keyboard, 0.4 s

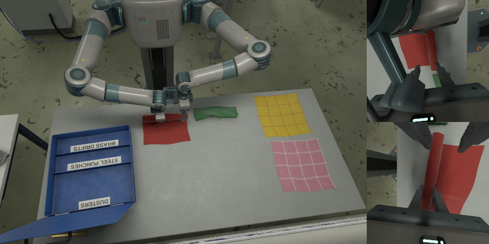R -86 1121 595, -2 99 17, 11 17 -98, 29. L 35 1067 587, 1 99 -10, -11 10 99, 52. Base. Camera 2045, 3 89 45, 100 -4 0

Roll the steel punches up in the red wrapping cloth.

R> r2 w1 i15 j2 x9 L> a4 w4 k11 l1 z3
